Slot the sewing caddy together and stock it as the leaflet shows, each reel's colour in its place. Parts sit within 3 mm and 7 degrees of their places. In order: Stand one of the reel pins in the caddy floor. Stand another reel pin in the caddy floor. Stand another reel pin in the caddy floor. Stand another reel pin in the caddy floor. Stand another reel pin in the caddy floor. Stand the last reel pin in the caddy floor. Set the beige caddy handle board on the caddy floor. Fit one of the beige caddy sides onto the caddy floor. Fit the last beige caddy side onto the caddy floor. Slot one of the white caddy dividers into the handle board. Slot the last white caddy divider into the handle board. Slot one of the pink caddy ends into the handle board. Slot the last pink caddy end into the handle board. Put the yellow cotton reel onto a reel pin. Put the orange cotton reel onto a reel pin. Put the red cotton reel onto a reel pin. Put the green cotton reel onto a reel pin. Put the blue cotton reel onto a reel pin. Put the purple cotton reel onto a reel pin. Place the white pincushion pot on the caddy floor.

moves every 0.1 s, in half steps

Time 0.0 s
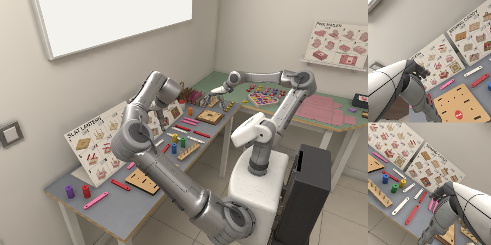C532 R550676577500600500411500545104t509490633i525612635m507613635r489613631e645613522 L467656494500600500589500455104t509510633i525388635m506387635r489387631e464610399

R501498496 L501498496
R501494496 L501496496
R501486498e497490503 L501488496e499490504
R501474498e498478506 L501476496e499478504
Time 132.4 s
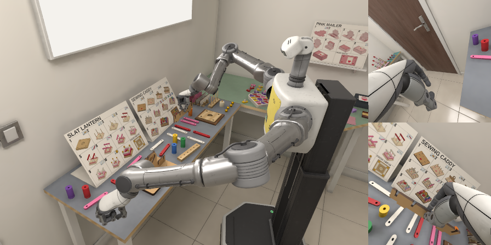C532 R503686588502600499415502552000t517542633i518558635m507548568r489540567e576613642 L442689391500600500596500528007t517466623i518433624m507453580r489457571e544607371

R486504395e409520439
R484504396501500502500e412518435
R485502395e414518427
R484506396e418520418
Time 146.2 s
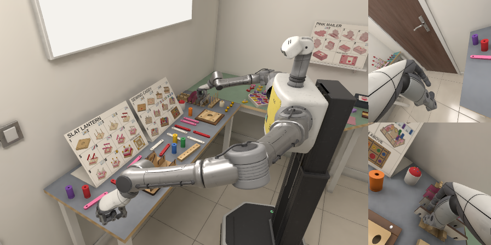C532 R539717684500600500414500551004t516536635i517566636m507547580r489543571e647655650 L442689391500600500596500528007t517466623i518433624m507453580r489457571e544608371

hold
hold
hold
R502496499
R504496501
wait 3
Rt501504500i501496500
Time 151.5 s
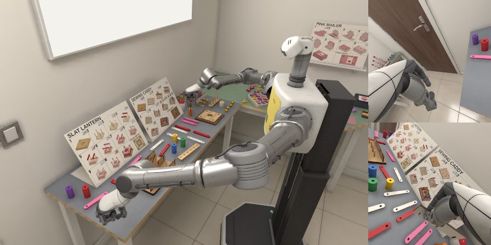C532 R513689606497600501400497495000t517543634i518558635m507549568r489540567e616656651 L442689391500600500596500528007t517466623i518433624m507453580r489457571e544608371

R469480397498478501500
R469480397498478501500
R468482396499478502500
R468482396499478502500
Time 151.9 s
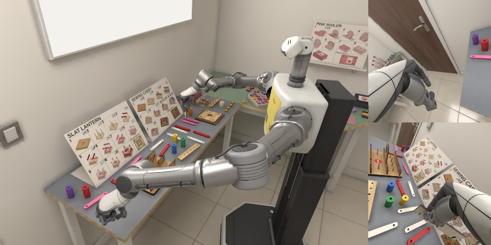C532 R505685583496600500402496479000t517543634i518558635m507549568r489540567e596661645 L442689391500600500596500528007t517466623i518433624m507453580r489457571e544608371

R469482397499478502500
R469484397499478502500
R469486399499478502500
R468484396498478501500
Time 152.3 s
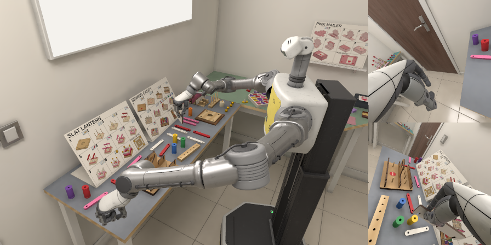C532 R498682560496600500407496463000t517543634i518558635m507549568r489540567e577664634 L442689390500600500596500528007t517466623i518433624m507453580r489457571e544608371

R468486396498478501500
R469488397499478504500
R469488397499478504500
R469488397499478502500
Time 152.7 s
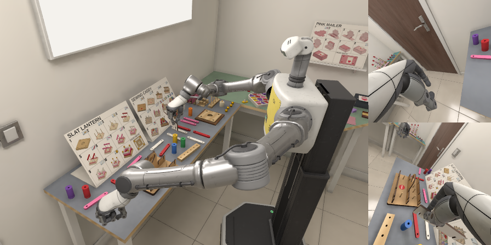C532 R490679537495600499415495448000t517543634i518558635m507549568r489540567e560664619 L442689390500600500596500528007t517466623i518433624m507453580r489457571e544608371

R469492399499478502500
R469494399497478503500
R469496399497478503500
R467496398499480502500
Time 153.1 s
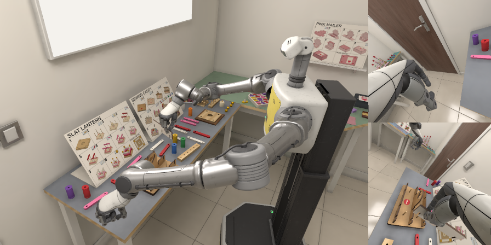C532 R483678517494600498423495436000t517543634i518558635m507548568r489540567e547662603 L442689390500600500596500528007t517466623i518433624m507453580r489457571e544608371

R468500396499480502500
R468506396497478503500
R469512399497478503500
R469522405499480504500
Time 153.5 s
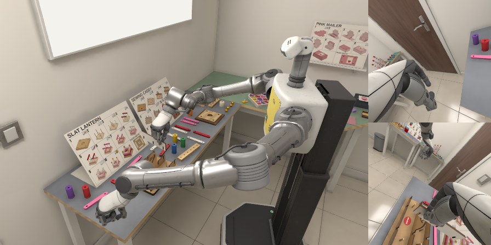C532 R475680491494600498437495423000t517543634i518558635m507548568r489540567e537659584 L442689390500600500596500528007t517466623i518433624m507453580r489457571e544608371

R473536414499480504500
R477554430497480503500
R486574459497486503500
R495588486498494501500
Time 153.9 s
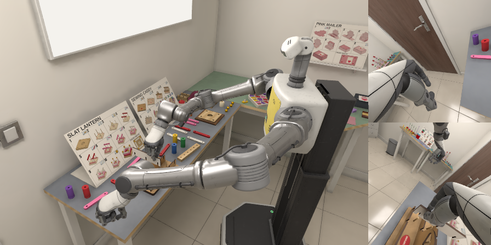C532 R470689476494600497447494415000t517543634i518558635m507549568r489540567e535660569 L442689390500600500596500528007t517466623i518433624m507453580r489457571e544607371

R499580502498498501500
R503560505
R503532503
hold
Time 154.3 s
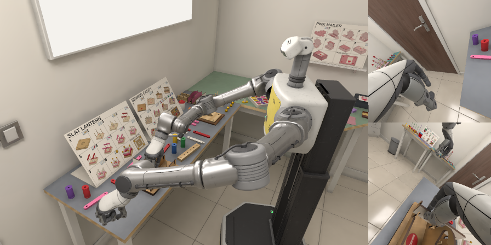C532 R469705475493600496449493414000t517543634i518558635m507549568r489540567e538667568 L442689391500600500596500528007t517466623i518433624m507453580r489457571e544607371

hold
hold
hold
hold
R503498505
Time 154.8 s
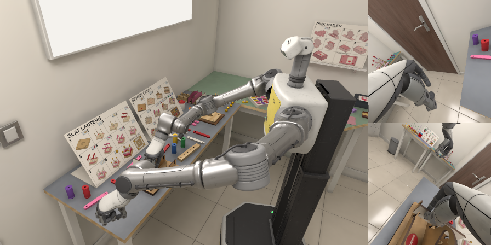C532 R469705475493600496449493414000t517543634i518558635m507549568r489540567e538667568 L442689390500600500596500528007t517466623i518433624m507453580r489457571e544607371

hold
hold
hold
R501510502
R502520501
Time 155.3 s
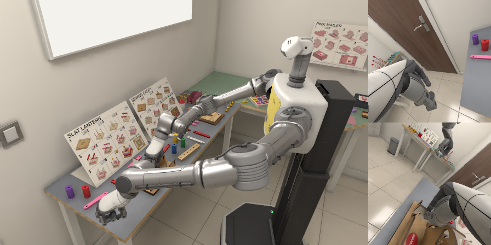C532 R469706475493600496449493414000t517543634i518558635m507549568r489540567e539668569 L442689390500600500596500528007t517466623i518433624m507453580r489457571e544607371

R504528501
R504528501
R501526502
R501524502
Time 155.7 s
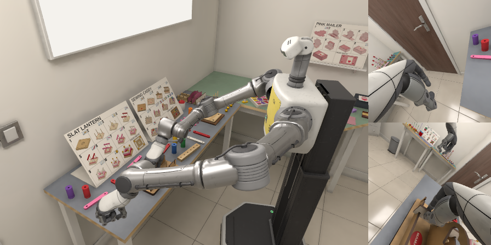C532 R469713475493600496449493414000t517543634i518558635m507549568r489540567e540671568 L442689390500600500596500528007t517466623i518433624m507453580r489457571e544607371

R504526501499500502500
R503526503
R501516502
hold
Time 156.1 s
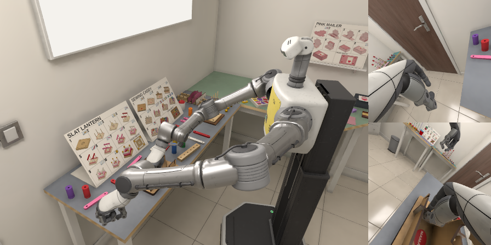C532 R469718475493600496449493414000t517543634i518558635m507549568r489540567e541673567 L442689390500600500596500528007t517466623i518433624m507453580r489457571e544607371

hold
Rt505523490i505475488r500498502
Rt502508498i502491497r500499501
Rt500499500i500501500r500501499
hold
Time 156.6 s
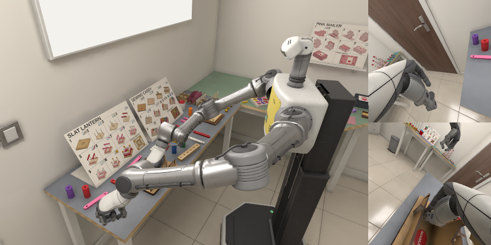C532 R469718475492600496449493414000t517542634i518560636m507548568r489539568e541673567 L442689390500600500596500528007t517466623i518433624m507453580r489457571e544607371

hold
Rt500500499i500500499
Rt500498499i500502499
Rt499496500i499504500
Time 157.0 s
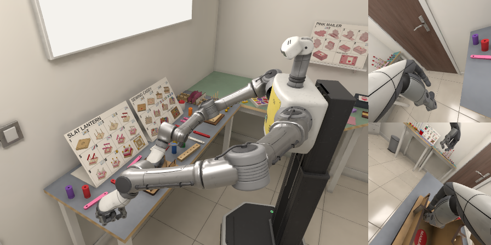C532 R469718475492600496449493414000t517540633i518561635m507548568r489540567e541674567 L442689390500600500596500528007t517466623i518433624m507453580r489457571e544607371

Ri499504500
Rm500499503r500501502
Ri500501500m500499505r500502503
Rm500497506r500502503
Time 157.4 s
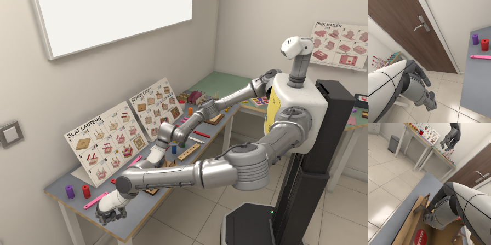C532 R469718475492600496449493414003t516537634i517565635m507547570r489541569e541674567 L442689390500600500596500528007t517466623i518433624m507453580r489457571e544607371

Rm500500507r500502502
Rm500500505
Rm500501504
R504494501t500499500
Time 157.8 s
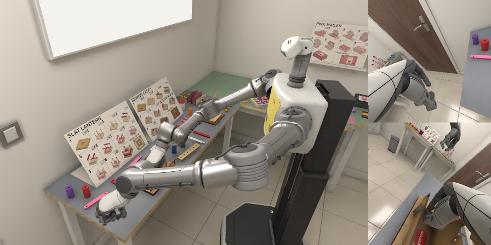C532 R469718475492600496449493414003t516537634i517565635m507547577r489543571e541674567 L442689390500600500596500528007t517466623i518433624m507453580r489457571e544607371

R503472503m500500502r500500501
R504446507500502500500i500501500m500500502
R514432524501510498500e490474528
R523426545501516498500
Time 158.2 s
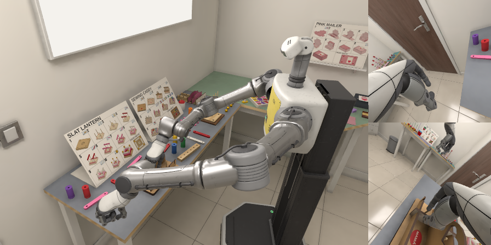C532 R470709477493600496446493416004t516536634i517566635m507547580r489543572e540670571 L442689390500600500596500528007t517466623i518433624m507453580r489457571e544607371

R533438569501520498500
R541452587499520498500
R543464596499520498500
R544474599501522498500
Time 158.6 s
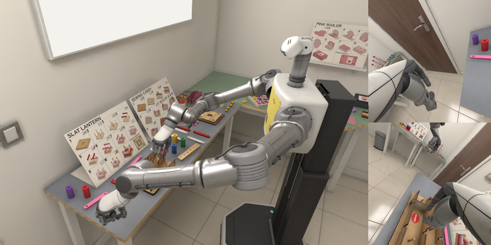C532 R478698494493600497434493425005t516536634i517566635m507547580r489543572e545671587 L442689390500600500596500528007t517466623i518433624m507453580r489457571e544607371

R544480601501522498500
R541484602501520498500
R541488604501522496500
R541490604501522496500
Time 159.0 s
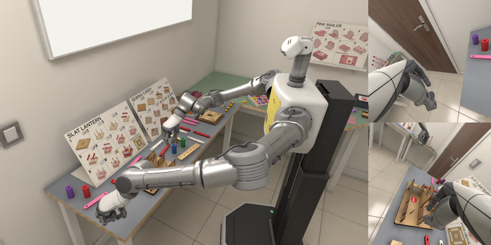C532 R486694513492600497424492435005t516536634i517566635m507547580r489543572e555674605 L442689390500600500596500528007t517466623i518433624m507453580r489457571e544607371

R539492603501520498500
R538494605501522498500
R538496607501522496500
R538498607501522496500
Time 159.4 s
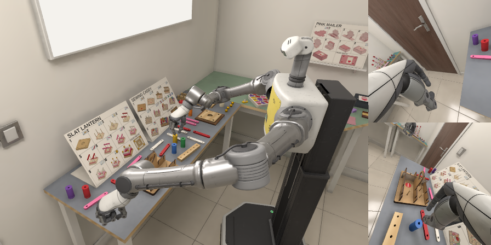C532 R495693538494600498414494450005t516536634i517566635m507547580r489543572e568675620 L442689390500600500596500528007t517466623i518433624m507453580r489457571e544608371

R536500605501522498500
R536500607501520498500
R534500606501520498500
R532500606501522498500
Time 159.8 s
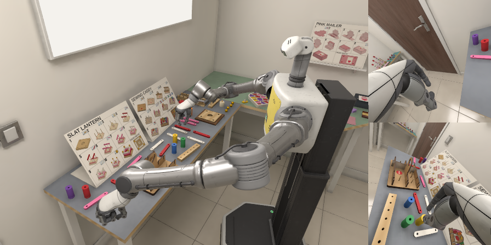C532 R503693561494600499407494464005t516536634i517566635m507547580r489543572e585672634 L442689390500600500596500528007t517466623i518433624m507453580r489457571e544608371

R531502608501522498500
R532504606501522498500e578466550
R532504606501522498500e577464543
R531504608501522498500
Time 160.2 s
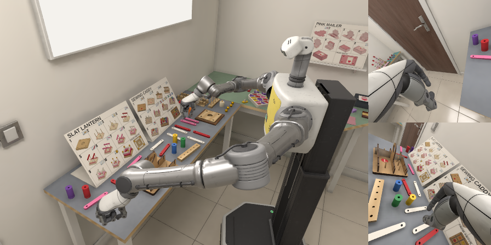C532 R509693584495600499402495480005t516536634i517566635m507547580r489543572e603666645 L442689390500600500596500528007t517466623i518433624m507453580r489457571e544608371

R529504607501520498500
R528506605501520498500
R528506605502522499500
R528508605502522499500
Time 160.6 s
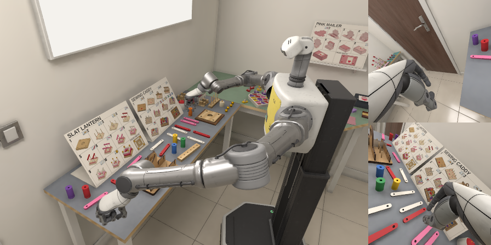C532 R516695607496600500400496496005t516536634i517566635m507547580r489543572e620657651 L442689391500600500596500528007t517466623i518433624m507453580r489457571e544608371

R526508606501522498500
R526506606501522498500
R526506606501520498500
R524508604502520501500
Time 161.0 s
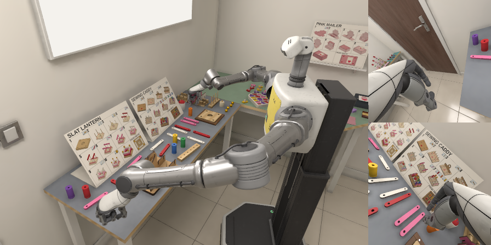C532 R521697630498600500401498512005t516536634i517566635m507547580r489543572e633649653 L442689391500600500596500528007t517466623i518433624m507453580r489457571e544608371

R524510606502522501500
R522510605501522498500
R522510605501522498500
R520512605502522499500
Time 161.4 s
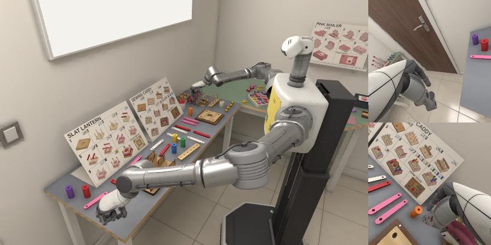C532 R526699653499600500404499528005t516536634i517566635m507547580r489543572e640645654 L442689391500600500596500528007t517466623i518433624m507453580r489457571e544608371

R519514607502522499500
R520514605501522498500
R518514602500520500500
R516516597502520501500
